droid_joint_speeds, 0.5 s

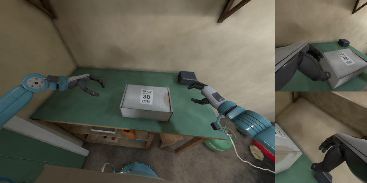R joints 1 62 -12 126 18 -15 40, 496 -250 989, 62 31 -72, 64 33 69, 50, tips 15 14 124, 21 79 125, 5 79 125. L joints 13 62 -2 119 92 -52 34, 445 233 1024, -8 -76 -64, -99 10 0, 50, tips 15 -14 124, 21 -80 125, 4 -79 125. Torso joints 310. Base. Head 6 48. Camera 146 8 1364, 67 7 -74, 10 -99 0

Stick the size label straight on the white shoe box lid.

done
